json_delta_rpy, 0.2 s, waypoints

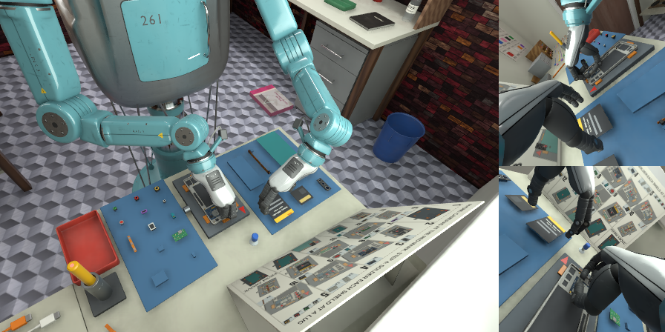R 463 -63 22, -1 0 -100, 100 0 -1, 4, tips 18 33 106, 18 59 108, 7 44 68. L 524 65 51, 1 0 -100, -9 100 0, 81, tips 15 1 124, 21 -94 125, 4 -94 125. Base. Camera 761 -257 641, -47 42 -77, 58 81 9

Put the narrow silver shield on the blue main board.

{"right": {"position": {"x": 0.5, "y": -0.2, "z": -2.0}, "rotation": {"roll": -0.8, "pitch": -1.8, "yaw": 2.5}, "grip": 0.01, "thumb": {"thumb_x": -0.8, "thumb_y": 1.1, "thumb_z": -1.0}, "index": {"index_x": 0.7, "index_y": -2.9, "index_z": -1.7}, "middle": {"middle_x": 0.0, "middle_y": -0.4, "middle_z": 0.3}}, "left": {"position": {"x": 0.2, "y": 0.2, "z": 0.0}, "thumb": {"thumb_x": 0.1, "thumb_y": 0.5, "thumb_z": 0.1}, "index": {"index_x": -0.1, "index_y": 0.5, "index_z": 0.3}, "middle": {"middle_x": 0.1, "middle_y": 0.3, "middle_z": 0.0}}}
